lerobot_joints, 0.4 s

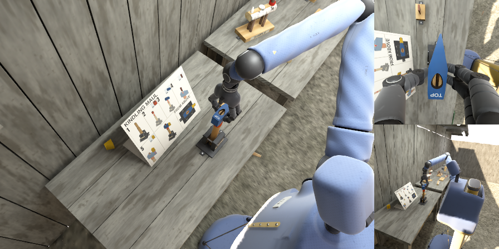R joints 139 42 -120 132 -71 30 -10, 553 -210 300, -2 -1 -100, -100 -9 2, 31, tips 0 -26 176, 15 27 177, -15 27 178. Torso joints 553. Base. Camera 282 364 1296, 29 -37 -88, -71 -70 6
{"j1.pos": 139.0, "j2.pos": 42.1, "j3.pos": -120.4, "j4.pos": 131.8, "j5.pos": -71.3, "j6.pos": 30.0, "j7.pos": -10.2, "grip.pos": 20, "thumb_x.pos": 0.0, "thumb_y.pos": -26.2, "thumb_z.pos": 175.5, "index_x.pos": 15.2, "index_y.pos": 27.3, "index_z.pos": 177.4, "middle_x.pos": -15.2, "middle_y.pos": 27.2, "middle_z.pos": 177.9, "t1.pos": 553.4, "forward.pos": 0.0, "left.pos": 0.0, "turn_left.pos": 0.0}

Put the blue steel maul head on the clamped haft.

{"j1.pos": 138.3, "j2.pos": 42.1, "j3.pos": -120.7, "j4.pos": 132.2, "j5.pos": -71.0, "j6.pos": 29.0, "j7.pos": -9.9, "grip.pos": 11, "thumb_x.pos": 0.0, "thumb_y.pos": 12.8, "thumb_z.pos": 156.5, "index_x.pos": 15.2, "index_y.pos": -3.8, "index_z.pos": 164.4, "middle_x.pos": -15.2, "middle_y.pos": -5.9, "middle_z.pos": 164.6, "t1.pos": 554.0, "forward.pos": 0.1, "left.pos": 0.2, "turn_left.pos": 0.0}
